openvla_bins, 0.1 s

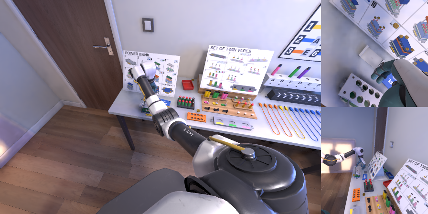R -89 -61 786, -11 93 35, 9 -34 94, 62, tips 15 8 124, 24 85 125, 7 85 125, -10 40 66, -21 39 59. Base. Head -32 47. Camera 646, 2 -66 -75

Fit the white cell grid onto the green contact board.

128 129 129 129 128 128 165 128 128 128 128 128 128 128 128 128 128 128 128 128 128 128 128 128 128 128 128
